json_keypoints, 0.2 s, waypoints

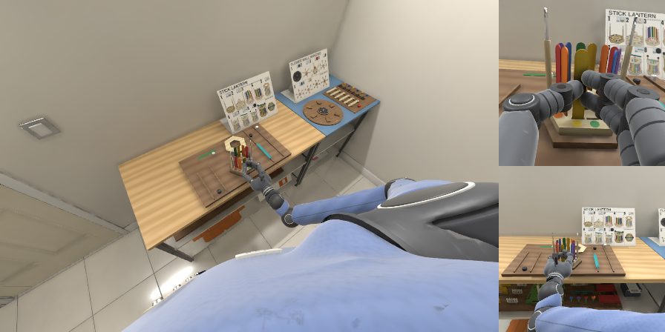R 648 -204 104, 97 24 -2, 24 -97 0, 0, tips 0 -10 177, 15 9 178, -15 9 178. Base. Head -20 55. Camera 121 -32 898, 54 -19 -82, -34 -94 0
{"arm": {"points": [531.5, -233.1, 106.3, 645.6, -194.7, 103.5, 650.4, -214.1, 103.6], "thumb": [0.0, -9.8, 176.7], "index": [15.2, 8.8, 178.3], "middle": [-15.2, 8.7, 178.4]}, "base": [0.0, 0.0, 0.000], "head": [-0.346, 0.962]}

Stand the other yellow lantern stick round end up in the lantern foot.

{"arm": {"points": [531.5, -233.4, 105.6, 645.6, -195.0, 102.7, 650.4, -214.4, 102.8], "thumb": [0.0, -8.8, 174.7], "index": [15.2, 8.8, 176.3], "middle": [-15.2, 7.7, 176.4]}, "head": [-0.344, 0.961]}
